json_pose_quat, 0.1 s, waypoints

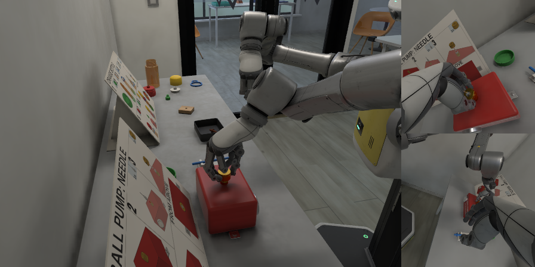R 480 13 204, 0 0 -100, 0 100 0, 30, tips 15 27 134, 26 73 135, 7 74 136, -11 44 71. L 542 279 118, -1 0 -100, -85 -52 1, 24, tips 15 -30 134, 26 -70 136, 7 -70 135, -11 -46 60. Base. Camera 490 853 546, 16 -86 -48, -99 -17 -3
{"right": {"position": [0.480, 0.013, 0.204], "rotation": [0.001, 0.002, 1.000, -0.001], "gripper": 0.030, "thumb": [0.015, 0.027, 0.134], "index": [0.026, 0.073, 0.135], "middle": [0.007, 0.074, 0.136], "ring": [-0.011, 0.044, 0.071]}, "left": {"position": [0.542, 0.279, 0.118], "rotation": [0.001, 0.872, -0.490, -0.004], "gripper": 0.024, "thumb": [0.015, -0.030, 0.134], "index": [0.026, -0.070, 0.136], "middle": [0.007, -0.070, 0.135], "ring": [-0.011, -0.046, 0.060]}, "base": [0.000, 0.000, 0.000]}

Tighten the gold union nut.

{"right": {"position": [0.480, 0.012, 0.204], "rotation": [-0.002, 0.002, 1.000, 0.000], "gripper": 0.031, "index": [0.026, 0.074, 0.135], "middle": [0.007, 0.074, 0.135]}, "left": {"position": [0.541, 0.279, 0.118], "rotation": [0.001, 0.583, -0.812, 0.002], "gripper": 0.010, "thumb": [0.016, -0.042, 0.132], "index": [0.025, -0.061, 0.134], "middle": [0.007, -0.065, 0.134], "ring": [-0.011, -0.045, 0.061]}}
